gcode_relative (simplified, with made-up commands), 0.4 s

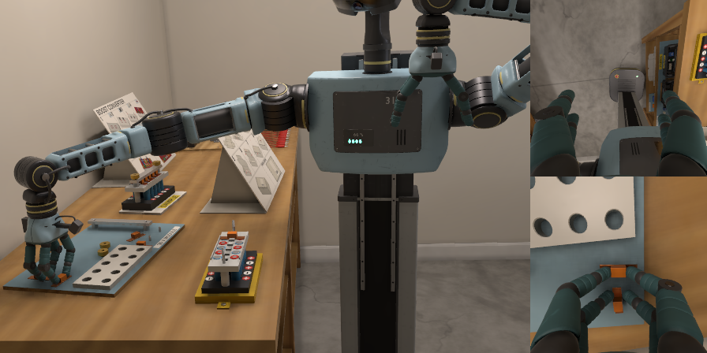R 425 -672 886, 0 0 -100, 99 -12 0, 17, tips 18 -17 131, 19 17 131, -19 14 130, -19 -14 130. L 308 102 1187, 0 0 -100, 0 -100 0, 112, tips 19 66 131, 19 -66 131, -19 -66 131, -19 66 131. Base. Camera 1398 17 1390, -94 -21 -28, -20 98 -5

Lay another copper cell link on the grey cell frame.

T1 G91 G1 X-1.4 Y10.6 Z19.6 A0.0 B0.1 C3.6 S0.1
T1 M100 (thumb) -0.3 11.1 -4.8
T1 M100 (index) 0.0 -14.2 -8.0
T1 M100 (middle) 0.0 -14.4 -7.4
T1 M100 (ring) 0.0 14.9 -6.7
